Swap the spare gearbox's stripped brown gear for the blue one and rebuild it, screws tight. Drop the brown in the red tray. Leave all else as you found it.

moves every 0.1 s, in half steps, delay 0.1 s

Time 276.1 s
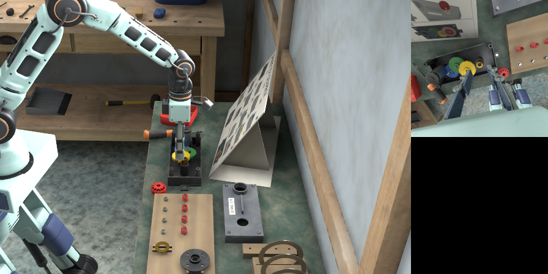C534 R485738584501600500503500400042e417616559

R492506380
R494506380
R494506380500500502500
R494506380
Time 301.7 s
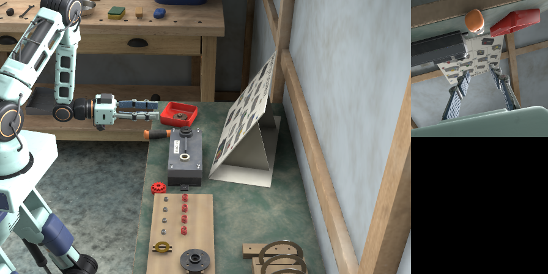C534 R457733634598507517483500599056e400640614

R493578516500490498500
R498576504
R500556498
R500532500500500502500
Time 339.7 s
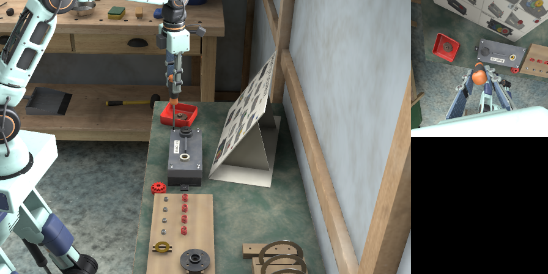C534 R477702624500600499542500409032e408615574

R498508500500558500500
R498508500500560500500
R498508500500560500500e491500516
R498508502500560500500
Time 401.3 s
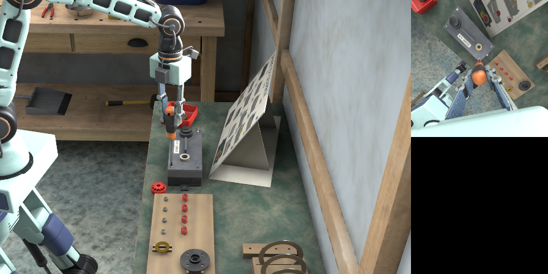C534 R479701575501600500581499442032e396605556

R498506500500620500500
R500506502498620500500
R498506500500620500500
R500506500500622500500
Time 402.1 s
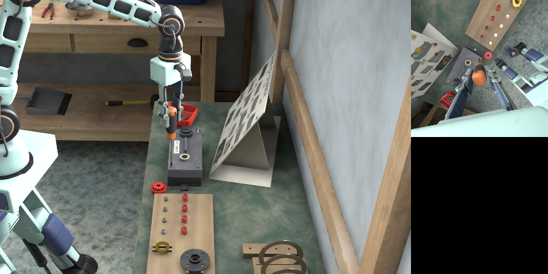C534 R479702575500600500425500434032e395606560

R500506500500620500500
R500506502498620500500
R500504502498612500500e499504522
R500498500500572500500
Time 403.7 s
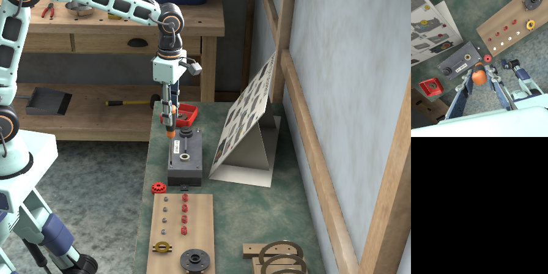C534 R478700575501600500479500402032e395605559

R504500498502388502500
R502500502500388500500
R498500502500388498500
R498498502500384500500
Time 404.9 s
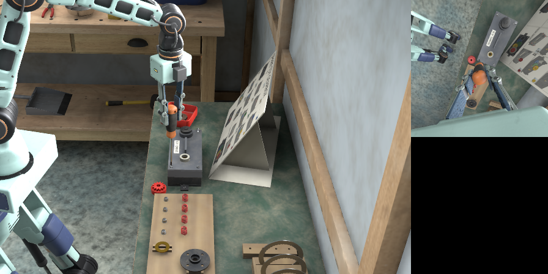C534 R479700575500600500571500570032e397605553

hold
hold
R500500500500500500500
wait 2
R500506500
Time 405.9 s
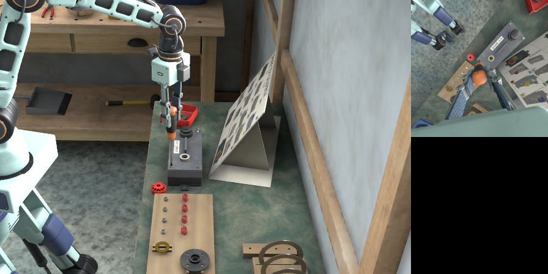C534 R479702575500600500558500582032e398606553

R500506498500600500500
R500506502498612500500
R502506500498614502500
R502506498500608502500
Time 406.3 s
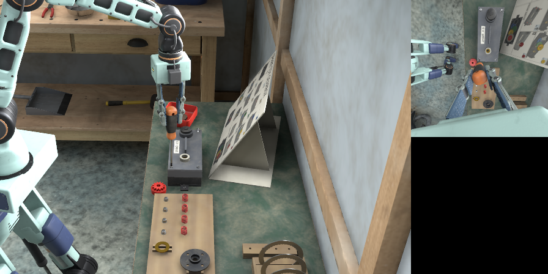C534 R479702575501600500598499521032e397605554

R498506498500604500500
R498506502498596500500
R498506502498584500500e499502516
R502506498500572502500
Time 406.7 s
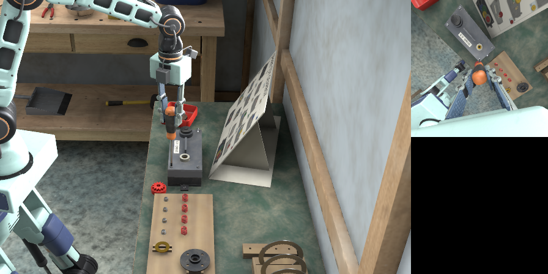C534 R479702575501600500586499450032e397606555

R498506500500564500500
R498506500500560500500
R498506500500558500500
R502506500500558502500
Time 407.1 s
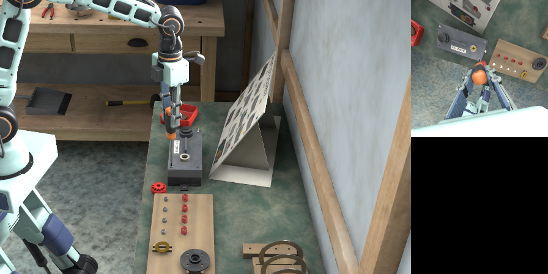C534 R479702575501600500554499416032e396606557

R502506500500560502500
R498506500500560500500
R498506500500558500500
R498506500500558500500
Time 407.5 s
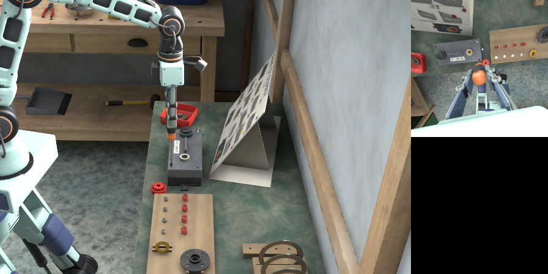C534 R479702575501600500513500401032e396606558

R502506500500560502500
R502506500500560502500
R498506500500560500500
R498506502498560500500
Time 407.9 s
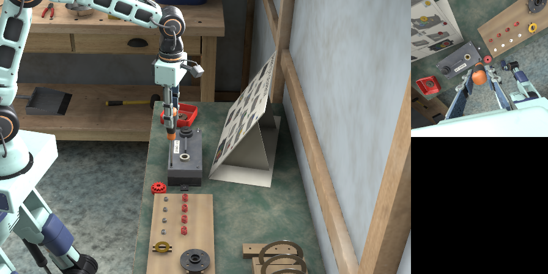C534 R479702574500600500469500405032e396606559

R498506504498560500500
R502506500500560502500
R498506500500558500500
R500500500500494500500
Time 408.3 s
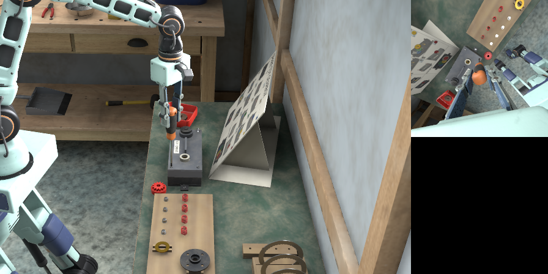C534 R479702575500600500433500426032e396606560

hold
hold
hold
hold
R500488500
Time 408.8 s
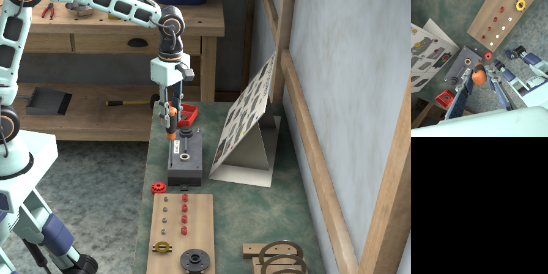C534 R479702575500600500439500421032e396606560

R500474500500492500500
R500462502500454500500
R500458502500416500500
R504454506500398500500
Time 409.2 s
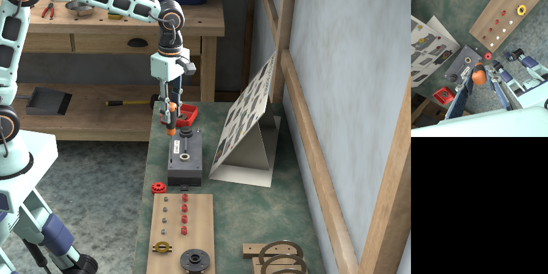C534 R479697575501600500451500413032e394605559

R509456514500394502500
R513470525500394502500
R516484539500396500500
R521492553500396500500
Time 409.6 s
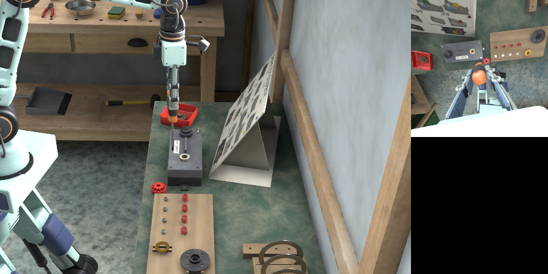C534 R480688578500600500527500404032e395605558

R525498563500394500500
R527502569500394500500
R530500571500394500500
R527498569502394500500
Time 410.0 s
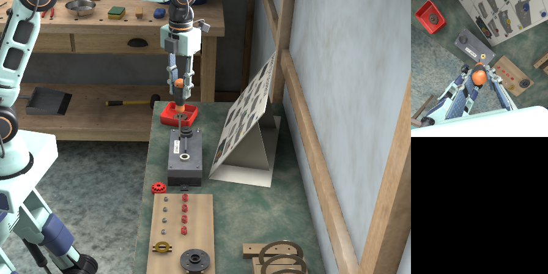C534 R485687591500600499588499452032e403609561

R527500569502394500500e541528526
R527502567502396500500e541530528
R528500571502394500500
R527500567500396500500
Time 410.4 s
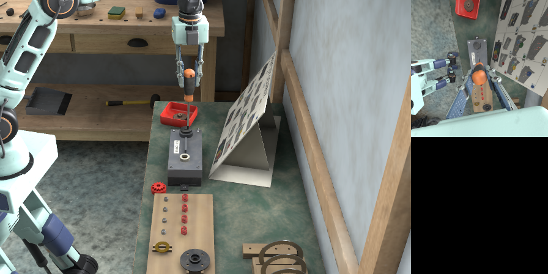C534 R491687606500600499595500530032e412615567

R523500563500394500500
R521500551502394500500
R516500541502402500500
R514500531502438500500
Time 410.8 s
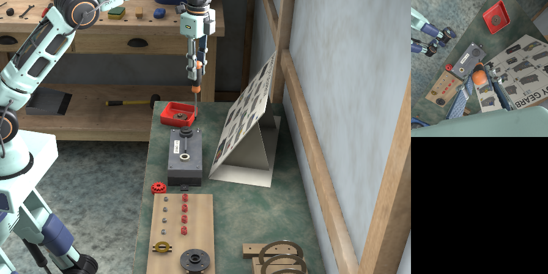C534 R495687620500600499546501589032e422624572

R509500526500478500500
hold
R502500502500500500500
hold
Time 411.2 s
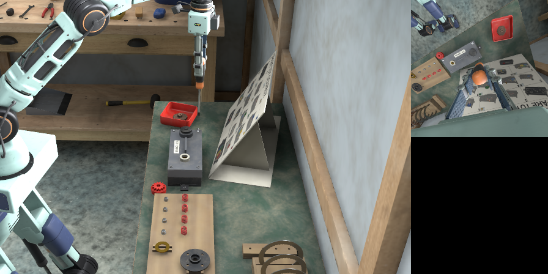C534 R497687625500600499520501598032e426628575

R500500500
hold
hold
hold
R498514500
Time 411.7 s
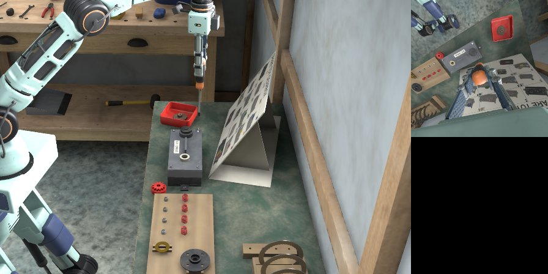C534 R498688625501600499520501598032e426628575

R496530502
R496538502
R498538500
R500530498
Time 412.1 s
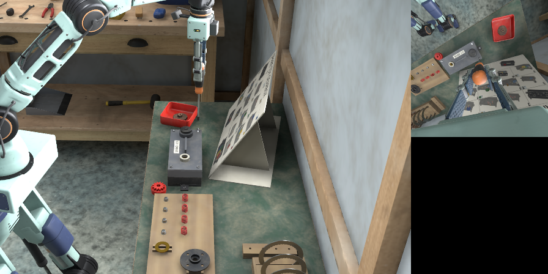C534 R497693625500600499520501598032e425628575

R500522498
R500516500
R500512500
R500510500
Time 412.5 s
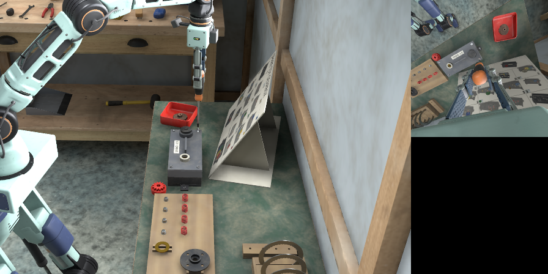C534 R497698625501600499520501598032e425628574

R500508500
R500508500
R498508502500504500500
R498510502500524500500
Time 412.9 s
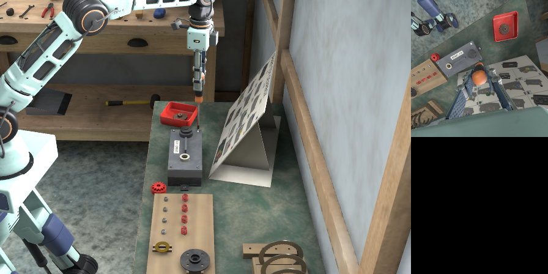C534 R497700625501600499520501598032e425628574

R500510502500550500500
R500510498502582500500
R500510498502608500500
R500510500500618500500
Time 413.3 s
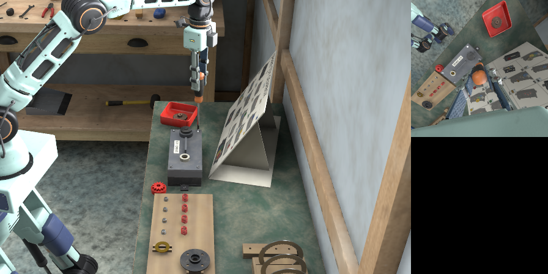C534 R497700625501600499554500584032e424627575

R504510504498620502500
R500510500500620500500
R500510500500620500500
R500510498500622500500e487500523
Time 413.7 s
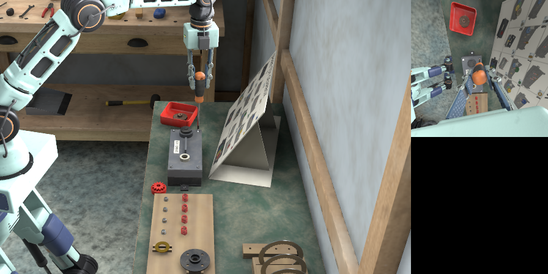C534 R497700625501600499599499512032e422627578

R500508500500620500500
R500508502498620500500
R500508502498620500500
R498508500500620500500
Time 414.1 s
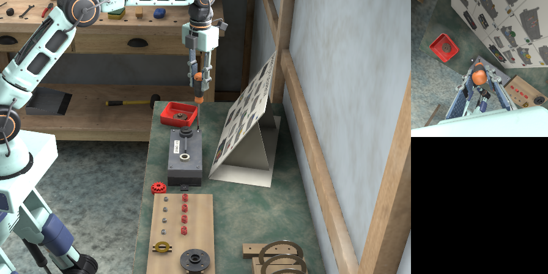C534 R497700625501600500571499430032e420627582

R500508500500620500500
R498508500500620500500
R498508500500620500500
R498508500500620500500
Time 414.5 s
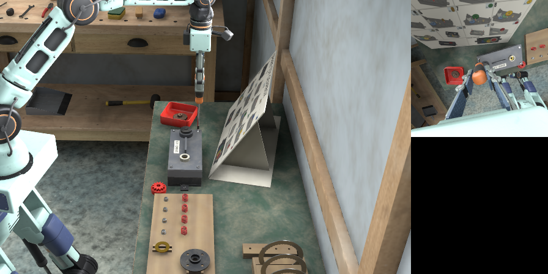C534 R497700625500600499489500401032e418627586

R498508500500620500500
R498508500500620500500
R498508500500622500500e489510527
R500508504498620500500e491514528
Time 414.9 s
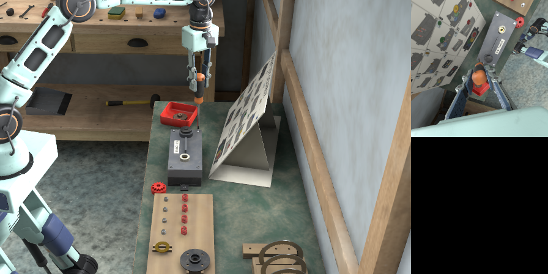C534 R497700624501600500416501446032e416628589

R500508504498612500500e493512524
R500508502498570500500e495506514
R500508500500526500500
hold
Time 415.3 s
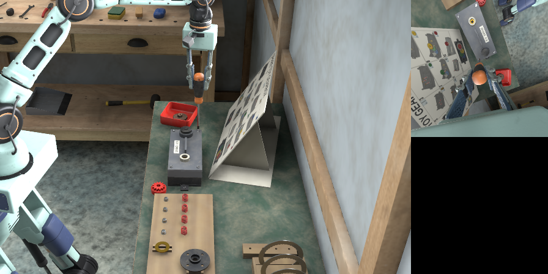C534 R497701625501600500402501518032e414630593

hold
R500498500
R500492500500494500500
R500490500500454500500
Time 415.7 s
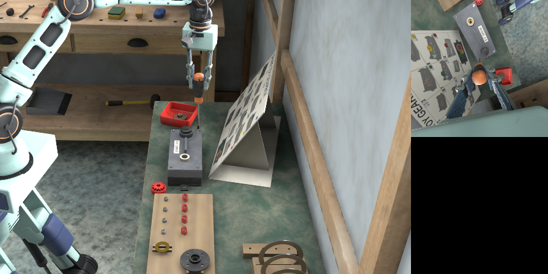C534 R497700625501600500402501519032e414629593

R500494500500410500500
R502498500500390502500
R502500500500386502500
R498500500500386500500
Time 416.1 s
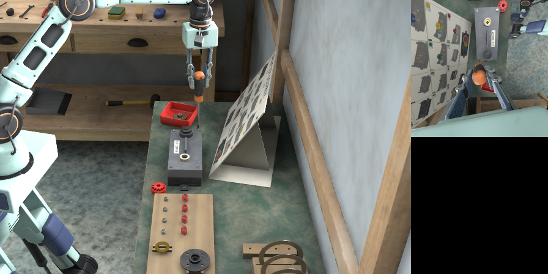C534 R497699625500600500406500465032e416628590

R498500500500386500500
R500498500500386500500
R502500500500386502500
R500500500500386502500e509502490
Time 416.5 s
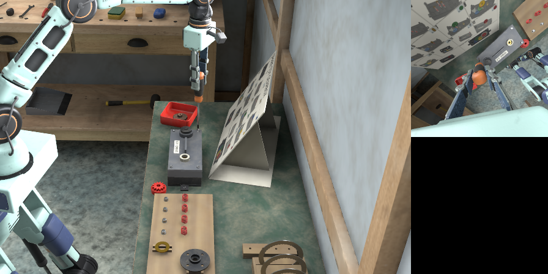C534 R497699625501600499465500406032e417627587

R502500500500388502500
R502500502500386502500
R502500502500386502500
R498500498502388500500
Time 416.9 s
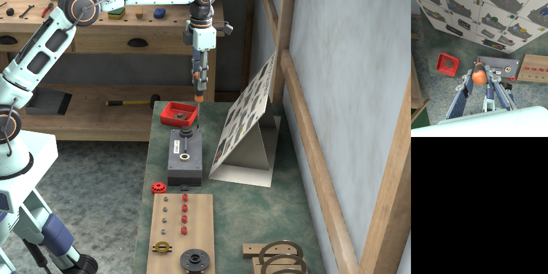C534 R497699625500600499549499413032e420627584

R498500498502388500500
R498498502500386500500
R502498502500386502500
R502500502500386502500
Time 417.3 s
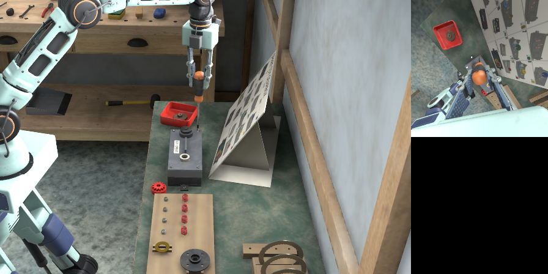C534 R497699625501600500598499479032e421627580

R498500500500388500500
R498500502500386500500e503498490
R500500502500386502500
R500502500500384502500
